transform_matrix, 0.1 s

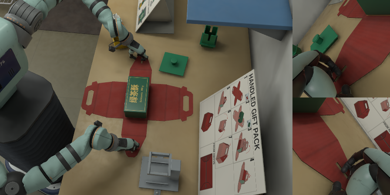R 552 58 -2, 1 0 -100, 85 53 0, 11, tips 15 24 90, 15 58 91, 5 37 55. L 385 474 -2, 0 1 -100, -98 -21 0, 11, tips 14 -23 91, 15 -57 91, 5 -37 55. Base. Camera 820 -264 1090, -24 45 -86, 89 45 -2
right matrix: -0.528 0.849 0.007 0.552 0.849 0.528 -0.002 0.058 -0.005 0.004 -1.000 -0.002; gripper: 0.011; thumb: 0.015 0.024 0.090; index: 0.015 0.058 0.091; middle: 0.005 0.037 0.055
left matrix: 0.208 -0.978 0.000 0.385 -0.978 -0.208 0.008 0.474 -0.008 -0.001 -1.000 -0.002; gripper: 0.011; thumb: 0.014 -0.023 0.091; index: 0.015 -0.057 0.091; middle: 0.005 -0.037 0.055
base: 0.000 0.000 0.000

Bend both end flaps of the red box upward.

right matrix: -0.528 0.849 0.031 0.553 0.846 0.528 -0.069 0.059 -0.075 -0.010 -0.997 0.009; gripper: 0.000; thumb: 0.015 0.034 0.086; index: 0.016 0.048 0.088; middle: 0.005 0.037 0.054
left matrix: 0.206 -0.978 -0.026 0.385 -0.976 -0.208 0.071 0.474 -0.075 0.010 -0.997 0.008; gripper: 0.000; thumb: 0.015 -0.032 0.086; index: 0.016 -0.047 0.087; middle: 0.005 -0.037 0.054
